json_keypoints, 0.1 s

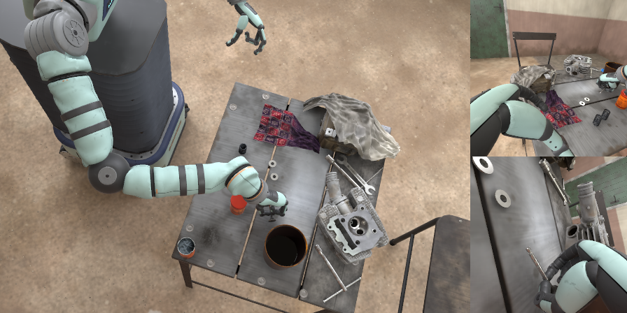R 657 -362 18, 13 -35 -93, 93 36 -1, 0, tips 15 30 90, 16 44 92, 5 36 57. L 456 1 175, -5 -74 -67, -100 1 6, 43, tips 12 1 102, 13 -74 99, 6 -36 62. Camera 589 -713 1198, -6 38 -92, 95 30 6
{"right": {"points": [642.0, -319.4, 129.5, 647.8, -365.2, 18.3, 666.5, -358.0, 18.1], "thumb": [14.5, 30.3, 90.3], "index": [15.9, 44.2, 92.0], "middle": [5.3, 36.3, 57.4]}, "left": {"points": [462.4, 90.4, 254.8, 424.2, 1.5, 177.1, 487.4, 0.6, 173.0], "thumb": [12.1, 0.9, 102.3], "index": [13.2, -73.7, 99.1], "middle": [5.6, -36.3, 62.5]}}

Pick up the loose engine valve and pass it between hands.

{"right": {"points": [643.2, -321.6, 157.7, 643.3, -354.4, 41.8, 662.1, -346.9, 41.5], "thumb": [14.7, 32.5, 89.5], "index": [15.9, 42.2, 90.3], "middle": [5.3, 36.3, 57.3]}, "left": {"points": [477.0, 74.0, 257.6, 439.2, -11.8, 178.0, 493.1, -17.4, 176.8], "thumb": [12.8, -3.3, 97.7], "index": [13.2, -63.7, 91.1], "middle": [5.6, -36.2, 62.4]}}
